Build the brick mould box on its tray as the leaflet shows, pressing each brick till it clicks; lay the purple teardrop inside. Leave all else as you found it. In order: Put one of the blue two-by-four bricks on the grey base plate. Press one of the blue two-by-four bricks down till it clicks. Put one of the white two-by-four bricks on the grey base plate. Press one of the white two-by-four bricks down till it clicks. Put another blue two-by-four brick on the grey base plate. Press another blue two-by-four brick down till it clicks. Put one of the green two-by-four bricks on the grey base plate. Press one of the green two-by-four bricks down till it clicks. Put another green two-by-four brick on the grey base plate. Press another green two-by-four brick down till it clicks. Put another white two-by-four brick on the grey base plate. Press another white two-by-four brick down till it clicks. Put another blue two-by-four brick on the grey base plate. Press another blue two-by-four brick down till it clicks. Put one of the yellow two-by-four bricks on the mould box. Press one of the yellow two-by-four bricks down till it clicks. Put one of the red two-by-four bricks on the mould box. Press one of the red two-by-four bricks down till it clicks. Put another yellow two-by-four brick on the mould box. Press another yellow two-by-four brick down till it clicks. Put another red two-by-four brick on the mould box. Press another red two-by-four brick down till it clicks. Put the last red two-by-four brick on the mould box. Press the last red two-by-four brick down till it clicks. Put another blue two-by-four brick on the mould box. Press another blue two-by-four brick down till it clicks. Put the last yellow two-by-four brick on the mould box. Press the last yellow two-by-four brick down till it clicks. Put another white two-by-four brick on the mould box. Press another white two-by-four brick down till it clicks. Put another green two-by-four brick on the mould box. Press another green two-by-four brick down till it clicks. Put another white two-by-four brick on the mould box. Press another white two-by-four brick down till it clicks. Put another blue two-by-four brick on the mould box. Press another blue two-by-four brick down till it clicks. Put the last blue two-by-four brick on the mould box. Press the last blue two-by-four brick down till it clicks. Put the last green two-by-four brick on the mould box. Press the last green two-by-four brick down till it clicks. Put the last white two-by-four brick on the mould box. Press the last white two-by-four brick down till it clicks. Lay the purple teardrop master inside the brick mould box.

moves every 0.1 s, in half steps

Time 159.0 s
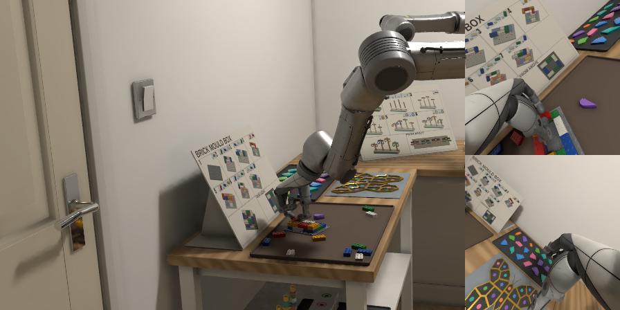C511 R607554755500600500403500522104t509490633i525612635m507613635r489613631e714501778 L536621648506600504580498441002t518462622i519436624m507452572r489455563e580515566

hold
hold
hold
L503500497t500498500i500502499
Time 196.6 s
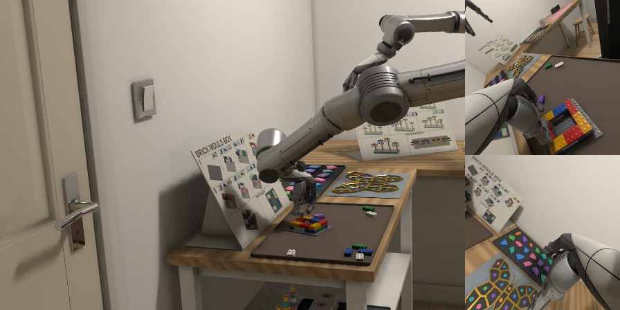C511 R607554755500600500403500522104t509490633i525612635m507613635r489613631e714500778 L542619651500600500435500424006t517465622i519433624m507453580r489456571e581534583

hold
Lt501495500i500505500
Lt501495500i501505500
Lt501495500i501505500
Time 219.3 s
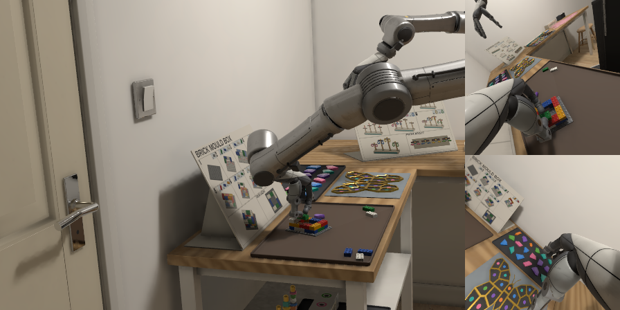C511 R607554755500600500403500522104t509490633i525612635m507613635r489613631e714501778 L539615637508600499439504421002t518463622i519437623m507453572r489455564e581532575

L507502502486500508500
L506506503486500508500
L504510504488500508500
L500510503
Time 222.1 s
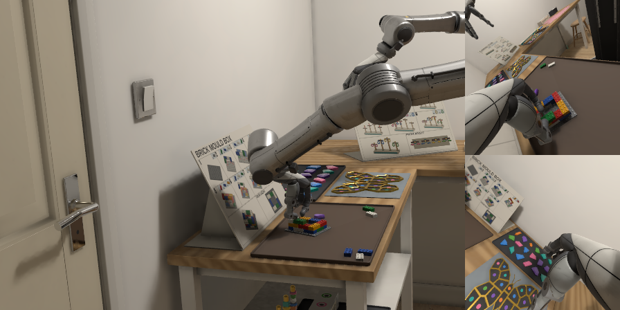C511 R607554755500600500403500522104t509490633i525612635m507613635r489613631e714501778 L537617639500600500435500424006t517465622i518433623m507453579r489457571e581532576

hold
Lt501495500i501504500
Lt501495500i501504500
Li500504500
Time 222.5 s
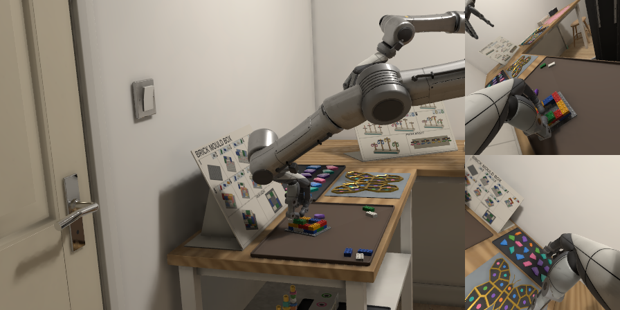C511 R607554755500600500403500522104t509490633i525612635m507613635r489613631e714501778 L537617639500600500435501424000t518459622i519439623m507453580r489456571e581532576

Lt501496500i500504500
Lt501496500i500504500
Li501504500
L503508497t500498499i500502499
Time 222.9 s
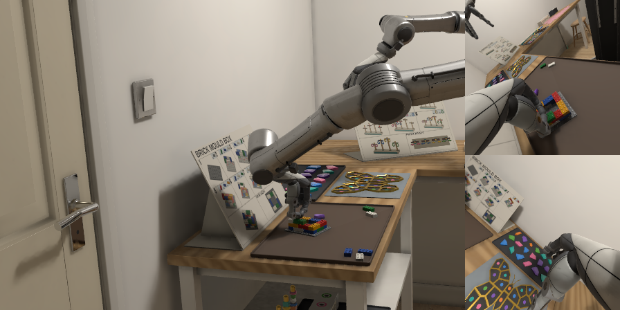C511 R607554755500600500403500522104t509490633i525612635m507613635r489613631e714501778 L537617639500600500435500424000t519455622i520442624m507453580r489456571e581532576

L503518497t501490496i502510495m500500498r500500498
L503524497t501494498i501505498m500500496r500500497
L503530494t501493498i501506498r500500497
L503534494t501485494i502513494m500500497r500500497
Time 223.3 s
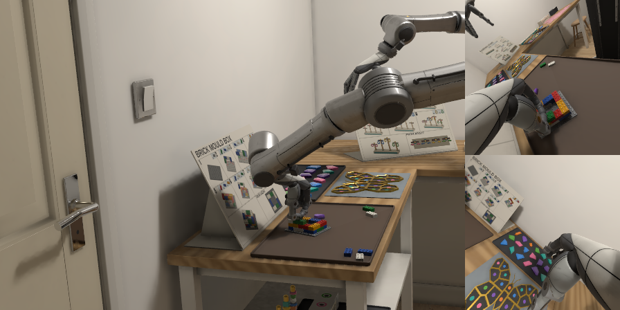C511 R608554755500600500403500522104t509490633i525612635m507613635r489613631e714501778 L537618639500600501435501424000t519454621i520443622m507453576r489456568e581535578

L502538493t503478490i504521488m500500497r500500497
L503538494t503477489m500500497r500500497
Lt503478491m500500497r500500497
Lt503478491i504519490m500500497r500499497
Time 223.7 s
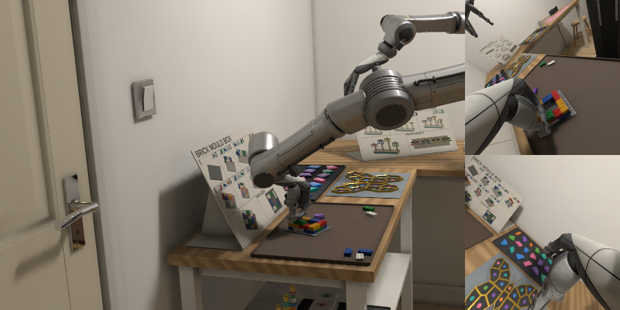C511 R608554755500600500403500522104t509490633i525612635m507613635r489613631e713501778 L537619639500600501435501424000t519454619i520445620m507453573r489456565e581536578

Lt503478491m500500497r500499497
L504532493t503478490
L504514493t501486495i502511495m500500501r500501501
L504494493t499502501i500497501m500501506r500501506
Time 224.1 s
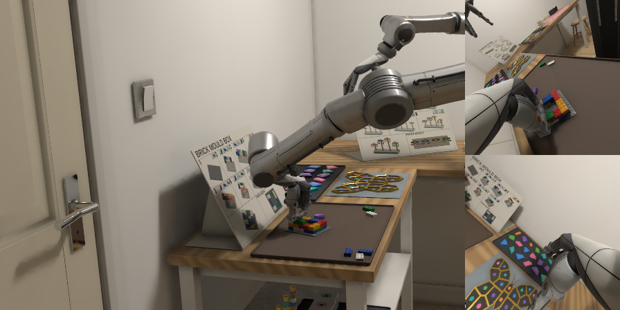C511 R607554755500600500403500522104t509490633i525612635m507613635r489613631e713502778 L537619639500600500435500424000t519454620i520445620m507453571r489456563e581536578

L504480496500500500500t498513502i498487503m500500505r500500507
L506470492500496500500t498514502i498486503m499500507r500500506
L513468479500482500500i498490502m499500502r500500504
L521476464500466500500i499496501m500500502
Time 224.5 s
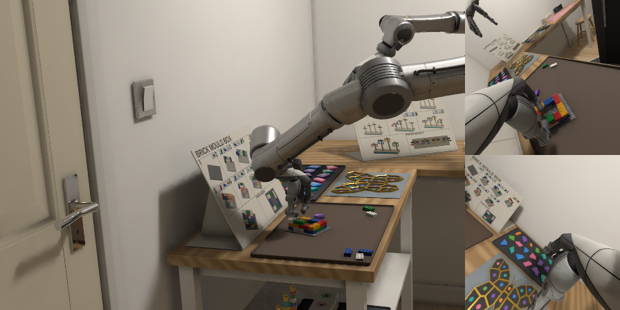C511 R607554755500600500403500522104t509490633i525612635m507613635r489613631e714501778 L538614637500600499441500419010t517468622i518431623m506453578r489456571e580529572

L527480447501450501500m500500502
L531486437501440501500
L534488434500438500500
L534492434500438500500
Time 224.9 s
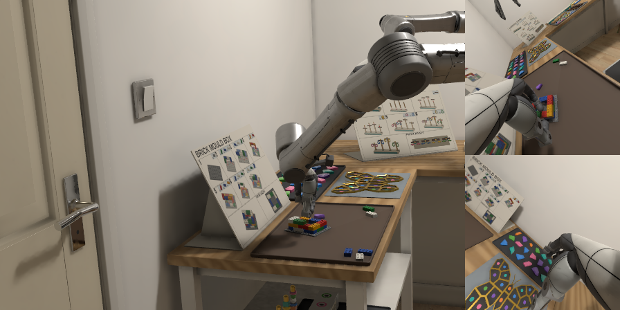C511 R607554755500600500403500522104t509490633i525612635m507613635r489613631e714501778 L544611625500600499479499402011t517469622i518430624m507453580r489456571e583516549

L534494434500438500500
L533494436500438500500
L531498434499436499500
L531500434499436499500
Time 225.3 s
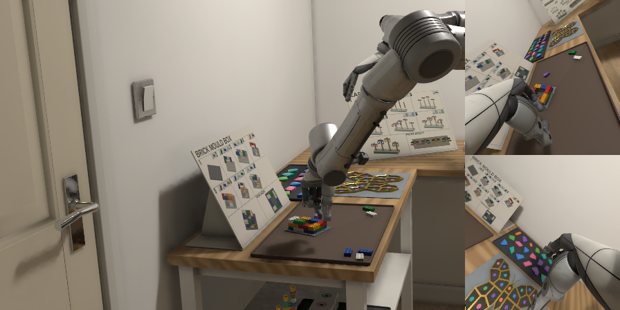C511 R607554755500600500403500522104t509490633i525612635m507613635r489613631e714501778 L550611611501600498525498403011t517469622i518430624m507453580r489456571e589507532

L533500433499438499500
L533502433499438501500
L531504434497438500500
L531506437499438499500
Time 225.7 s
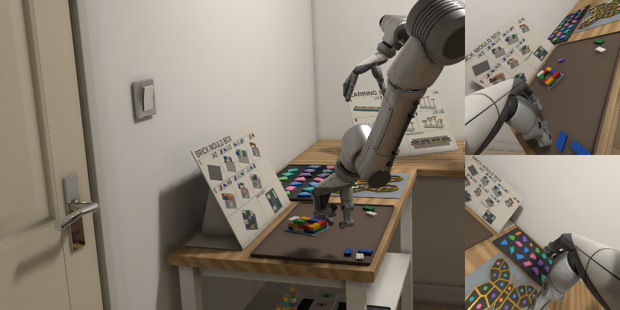C511 R607554755500600500403500522104t509490633i525612635m507613635r489613631e714501778 L556611598502600498565497424011t517469622i518430624m507453580r489456571e595499523

L531506437499438499500e523498464
L531510434497438500500e528520451
L530514436497440500500e530536447
L528518443497444500500e525544454
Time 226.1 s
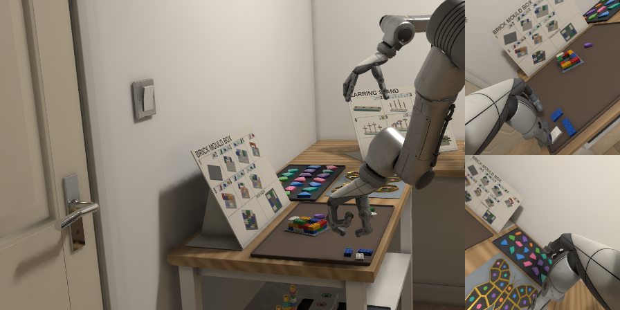C511 R607554755500600500403500522104t509490633i525612635m507613635r489613631e714501778 L562613586503600499589497454011t517469622i518430624m507453580r489456571e602502513

L522516454499454499500e521542464
L515514469499468499500e513538476
L507508485499484501500
L503504494499494501500
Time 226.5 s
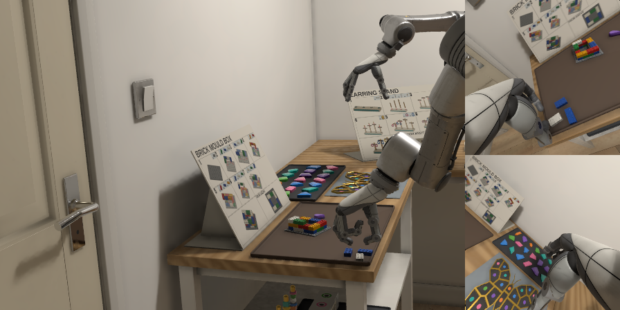C511 R607554755500600500403500522104t509490633i525612635m507613635r489613631e714501778 L565616579504600499597496478011t517469622i518430624m507453580r489456571e605509507

hold
hold
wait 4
L501498501
hold
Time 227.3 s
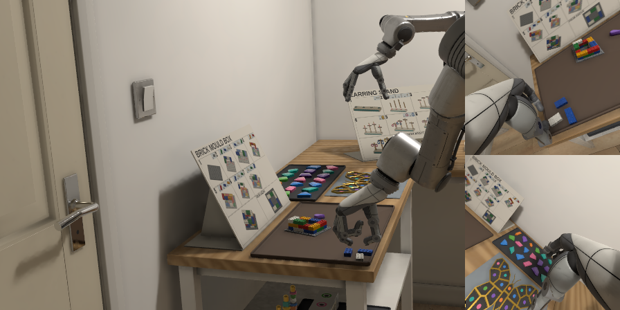C511 R607554755500600500403500522104t509490633i525612635m507613635r489613631e714501778 L565616580504600499597496478011t517469622i518430624m507453580r489456571e605509507

hold
L501500499
L501502499
L506510506e496520501
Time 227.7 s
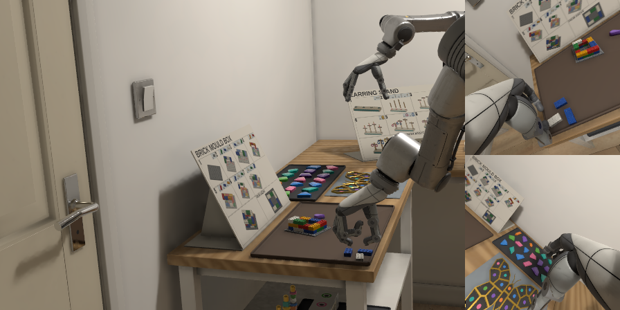C511 R607554755500600500403500522104t509490633i525612635m507613635r489613631e714501778 L565617580504600499597496478011t517469622i518430624m507453580r489456571e605509508

L507520513e493534501
L507528513
L505530509
L504524504
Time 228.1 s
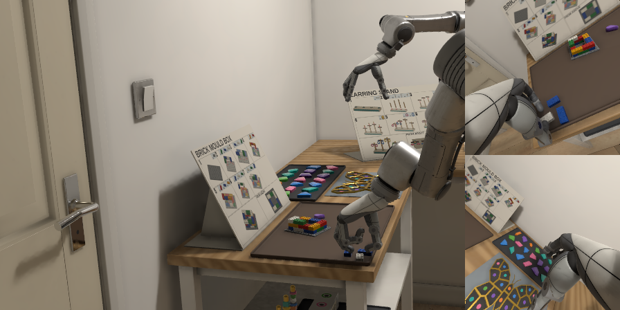C511 R607554755500600500403500522104t509490633i525612635m507613635r489613631e714501778 L566623582504600499597496478011t517469622i518430624m507453580r489456571e603516508

L503516500
L501510499
L501506499
hold
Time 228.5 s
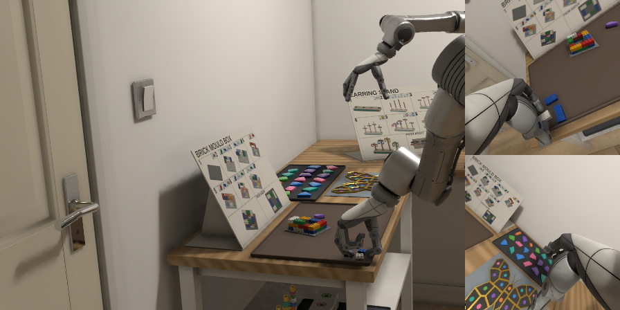C511 R607554755500600500403500522104t509490633i525612635m507613635r489613631e714501778 L566625582504600499597496478011t517469622i518430624m507453580r489456571e603518509

hold
Lt500499500i500502500
Lt501495500i501505500
hold
Lt501495500i501506500
Lt500499500i500502499
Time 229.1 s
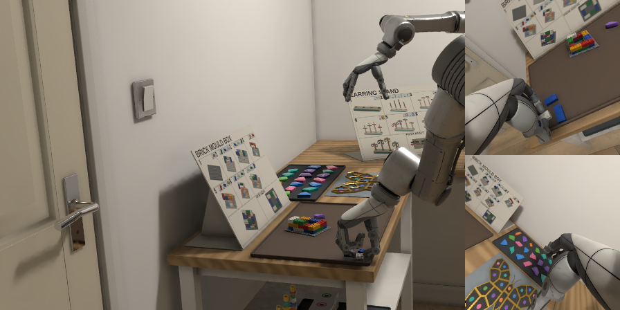C511 R607554755500600500403500522104t509490633i525612635m507613635r489613631e714501778 L566625582504600499597496478004t517464622i519435624m507453580r489456571e603518509

Lt500496499i500505498m500500498r500500498
Lt500499500i500502499m500499500r500500499
L501494499t500496499i500504499m500500499r500500498
L501486499m500500497r500500497
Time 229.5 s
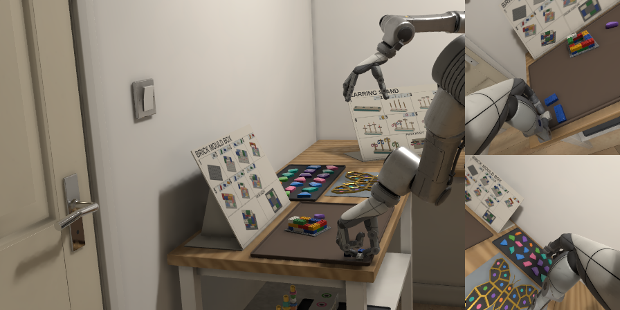C511 R607554755500600500403500522104t509490633i525612635m507613635r489613631e714501778 L566624582504600499597496478002t517463622i519437623m507453579r489456570e603518509

L501476499
L500468503500496500500m500500497r500500497
L494460520503482500500t500496499i501504498m500500497r500500497
L483454541503466503500t500496499m500500497r500499497e465482547
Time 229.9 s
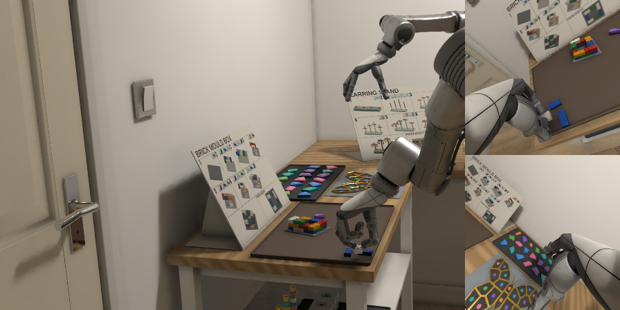C511 R607554755500600500403500522104t509490633i525612635m507613635r489613631e714501778 L565618584504600500598496483002t517463622i519437624m507453575r489456566e603514509

L472460566503450503500
L461466587503442506500t500496499m500499498
L458478598503438506500e425514627
L458488601501436507500e430522641
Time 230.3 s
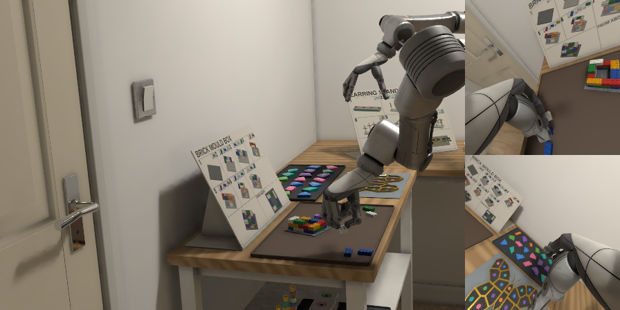C511 R607554755500600500403500522104t509490633i525612635m507613635r489613631e714501778 L558612600500600504598499521002t517463623i519437623m507452572r489455564e590514528

L458496601500436508500e440528649
L459502599498438507500e453534647
L461504598498440507500e468538646
L464514590498444507500e480546641
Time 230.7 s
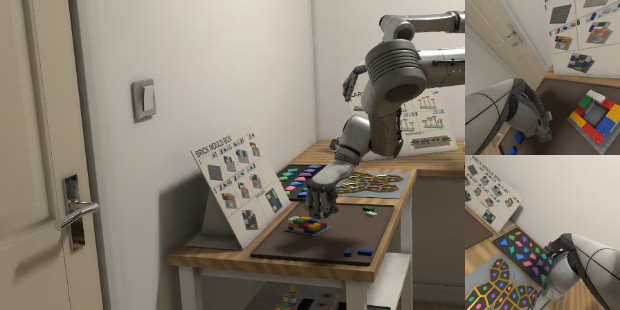C511 R607554755500600500403500522104t509490633i525612635m507613635r489613631e714501778 L549612621495600502579503561002t517463623i519437623m507452572r489455564e581521557

L471516571500454506500
L480516549500466506500
L492510524500482503500
hold
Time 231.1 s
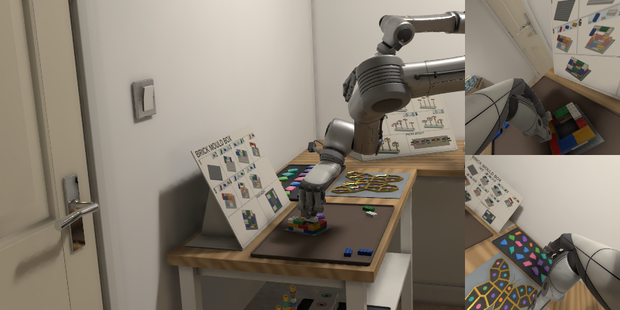C511 R607554755500600500403500522104t509490633i525612635m507613635r489613631e714501778 L544615632492600500561505579002t517463623i519437623m507452572r489455564e580527574

hold
hold
hold
L499502496504498496500
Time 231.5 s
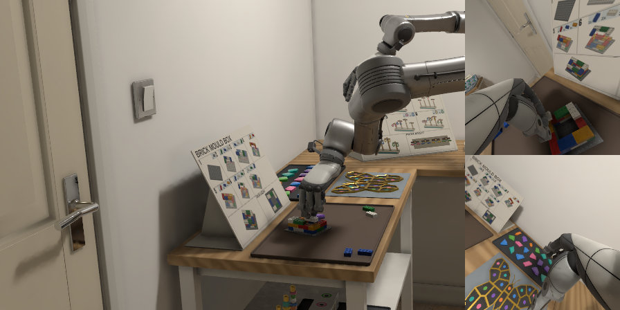C511 R607554755500600500403500522104t509490633i525612635m507613635r489613631e714501778 L544615632492600500561505579002t517463623i519437623m507452572r489455564e580527574

L497504491509496489500
L496508490510496488500
L496510493510498490500
L496510501
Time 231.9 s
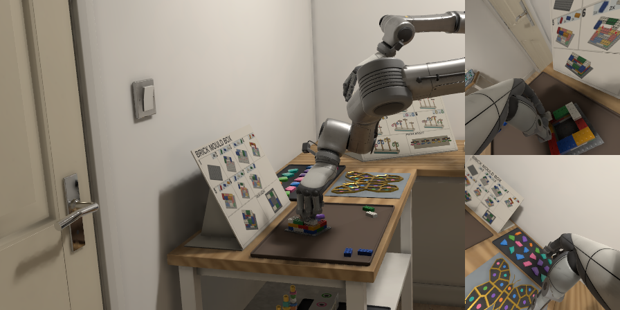C511 R607554755500600500403500522104t509490633i525612635m507613635r489613631e714501778 L544617631499600506559496581002t517463623i519437623m507452572r489455564e580529571

L494506503
L497506503
L499506501
L501504501
